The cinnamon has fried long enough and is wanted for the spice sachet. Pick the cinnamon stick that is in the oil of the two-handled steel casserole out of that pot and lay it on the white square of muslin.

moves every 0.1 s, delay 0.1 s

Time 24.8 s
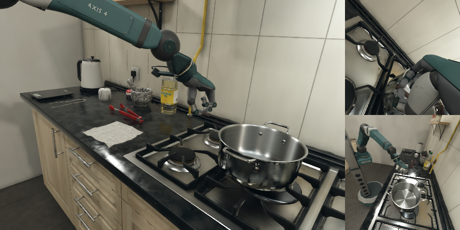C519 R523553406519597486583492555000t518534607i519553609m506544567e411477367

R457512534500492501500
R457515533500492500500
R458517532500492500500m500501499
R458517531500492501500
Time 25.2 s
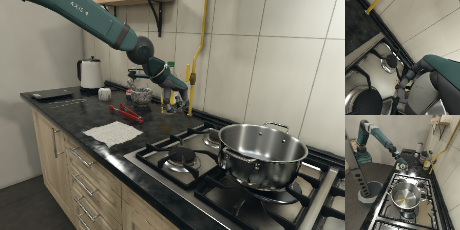C519 R504558420520597489576492564000t518534607i519553609m506544565e402471370

R457518531500492501500
R457518532500492501500
R458518532500491501500
R458518532500491500500
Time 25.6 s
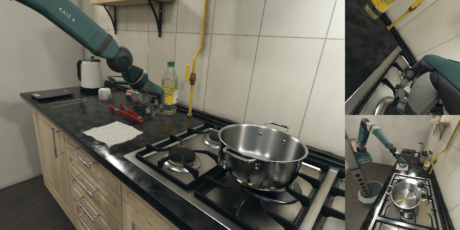C519 R486566433521597491568492573000t518534607i519553609m506545565e396468374

R457518531501491500500
R457518531500491500500
R457518532500490501500
R457520532500490501500
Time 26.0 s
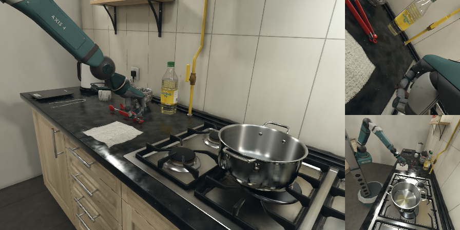C519 R469574445522597494557492582000t518534607i519553609m506545565e391468379

R458521530500491500500
R463525526500492500500
R470529523500493500500
R478531516500495500500
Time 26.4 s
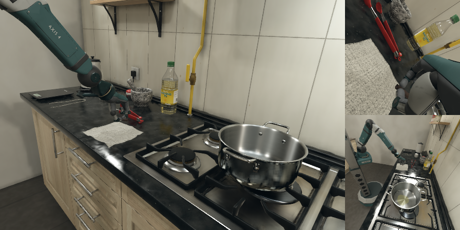C519 R452583458523597497545492589000t518534607i519553609m506545565e389470386

R486529510t500503499i501496498
R493523505501499500500m500499501
R497517503m500499502
R498510501m500499502
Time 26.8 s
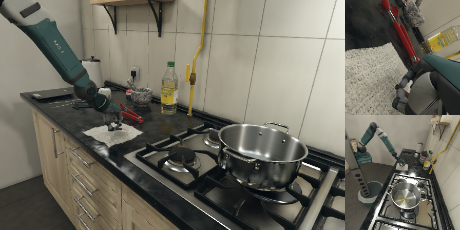C519 R445595462523597498541492591000t518534607i519553609m506545565e391476393

R499505500m500500502
hold
hold
hold
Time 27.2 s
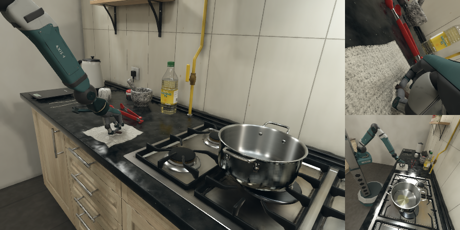C519 R445598463523597499541492591000t518534607i519553609m506544567e392478394

hold
hold
hold
hold
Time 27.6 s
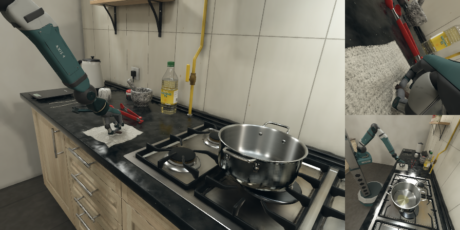C519 R445598463523597499541492591000t517534607i519553609m506544568e392478394

Rt500502499i500498498m500500501
R500500500t500497501i499505499m500500502
R500499500t499491500i498515500m500501503
R500497500t499490499i498518500m500501504
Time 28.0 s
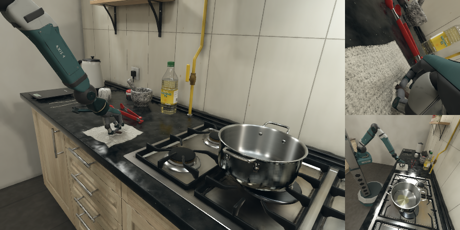C519 R445598463523597499541492591000t517534607i519554608m507544568e392478394

R500492500t499490500m500500502
R500486500t500494500m500499504
R500479500t500497500
R500472499
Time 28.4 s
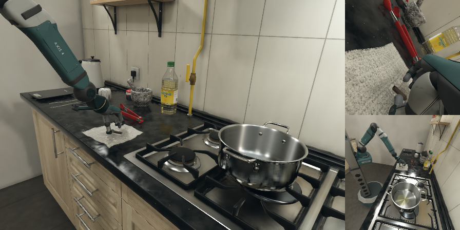C519 R445595463523597499541492591021t516522607i517572608m507544572e391476393

R498466497
R496463495
R495464493
R495467493
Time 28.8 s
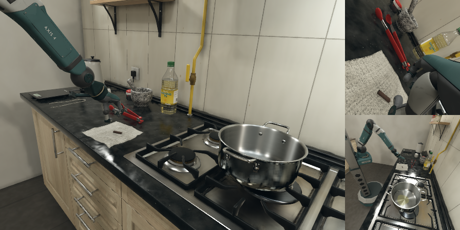C519 R444581461523597499541491591022t517521606i517572608m507544575e385469386

R496474494
R496481496
R498490498
hold
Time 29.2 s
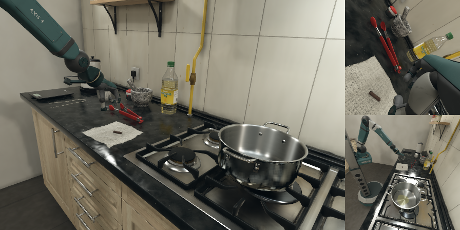C519 R442569459523597499541491591022t517521606i517572608m507544575e380463378

hold
R500500500
hold
hold
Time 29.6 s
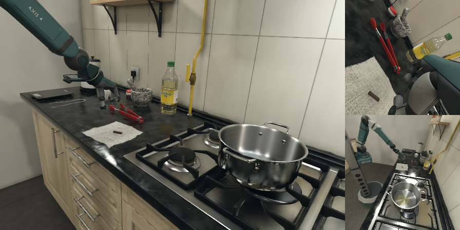C519 R442568459523597499541492591022t517521606i517572608m507544575e379463378

hold
hold
hold
hold
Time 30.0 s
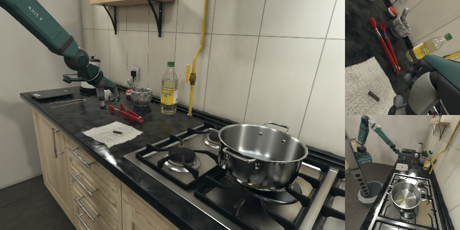C519 R442568459523597499541492591022t517521606i517572608m507544575e379463378

hold
hold
hold
hold
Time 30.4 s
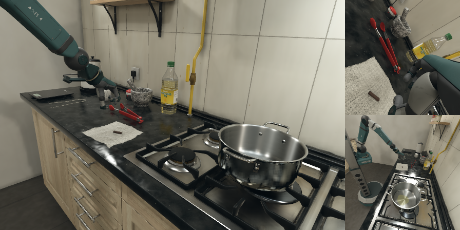C519 R442568459523597499541492591022t517521606i517572608m507544575e379463378

hold
hold
hold
hold
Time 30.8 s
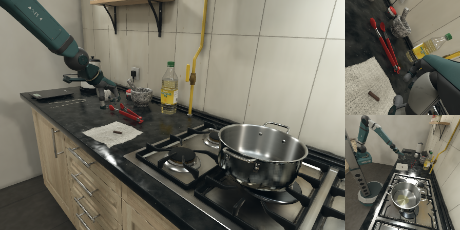C519 R442568459523597499541492591022t517521606i517572608m507544575e379463378

done
